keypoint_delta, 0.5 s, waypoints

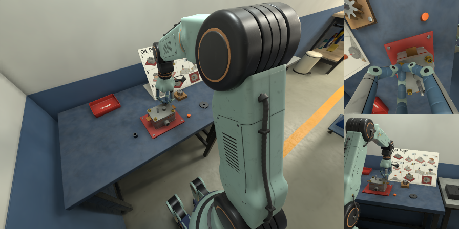R -32 456 488, -1 100 -1, -21 -1 -98, 0, tips 0 -8 143, 7 4 144, -7 5 144. Camera 554, 0 76 65, 100 0 0

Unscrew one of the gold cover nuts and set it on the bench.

R501486501536499489463499513t500489504i509505503m491504503
